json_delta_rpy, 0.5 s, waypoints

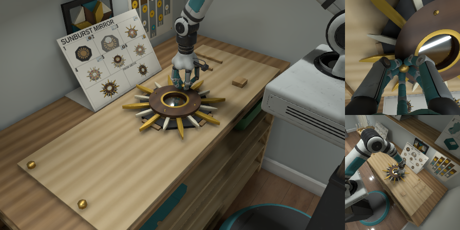R 590 19 68, 0 0 -100, 82 58 0, 19, tips 0 -16 147, 19 -7 145, 11 17 147, -11 13 146, -14 -4 146. Base. Camera -102 817 743, 54 -57 -62, -72 -69 1

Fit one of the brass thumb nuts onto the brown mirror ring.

{"arm": {"position": {"x": 0.0, "y": 1.8, "z": -0.3}, "rotation": {"roll": 0.2, "pitch": 0.1, "yaw": -58.5}, "grip": 0.03, "thumb": {"thumb_x": 0.0, "thumb_y": 12.7, "thumb_z": -6.4}, "index": {"index_x": -11.0, "index_y": 5.4, "index_z": -6.0}, "middle": {"middle_x": -10.8, "middle_y": -14.7, "middle_z": -9.4}, "ring": {"ring_x": 11.1, "ring_y": -11.4, "ring_z": -8.8}, "little": {"little_x": 12.9, "little_y": 3.0, "little_z": -8.0}}, "base": {"forward": 0.1, "left": 0.2, "turn_left": 0.0}}
